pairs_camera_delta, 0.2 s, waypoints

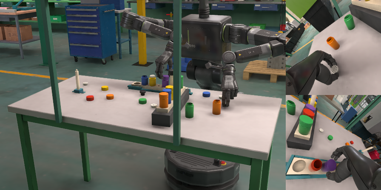R 124 -108 1894, 3 94 33, -75 24 -61, 48, tips 15 14 124, 24 77 125, 6 77 125, -10 42 59, -22 41 53. L 409 39 1683, 3 94 34, 15 -34 93, 22, tips 15 -28 124, 24 -65 125, 6 -65 125, -10 -43 56, -22 -41 51. Base. Camera 632, -3 -94 -34

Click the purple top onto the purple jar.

R: position x=+0 y=-11 z=-4 rotation rx=+0.0 ry=+0.0 rz=+0.0 grip=+4 thumb thumb_x=+0 thumb_y=+0 thumb_z=+0 index index_x=+0 index_y=+3 index_z=+0 middle middle_x=+0 middle_y=+3 middle_z=+0 ring ring_x=+0 ring_y=-2 ring_z=+5 little little_x=+1 little_y=-1 little_z=+4 | L: position x=+0 y=+0 z=+0 grip=-15 thumb thumb_x=+3 thumb_y=-29 thumb_z=-11 index index_x=-3 index_y=+16 index_z=-5 middle middle_x=-1 middle_y=+15 middle_z=-6 ring ring_x=+0 ring_y=+0 ring_z=+0 little little_x=+0 little_y=+0 little_z=+0 | base forward=+0 left=+0 turn_left=+0.0
